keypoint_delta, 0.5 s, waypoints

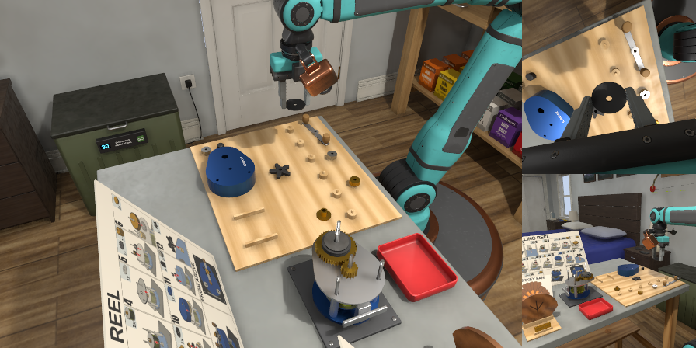R 60 514 839, 0 100 1, 98 0 20, 48. Camera 1510, -3 66 75, 100 4 0

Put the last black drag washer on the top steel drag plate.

R522461286511501496494500502
